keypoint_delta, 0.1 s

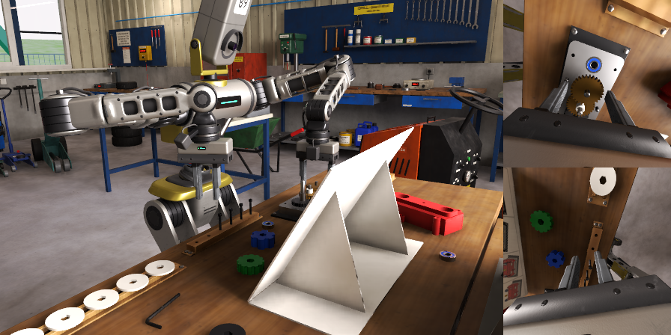R -102 281 871, 1 100 0, -98 1 19, 28. L 181 345 1149, 0 100 0, 87 0 -50, 70. Base. Camera 412, 0 25 97, 100 2 0

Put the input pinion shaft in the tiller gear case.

R500500500 L504469505468500520534500482 B500500500
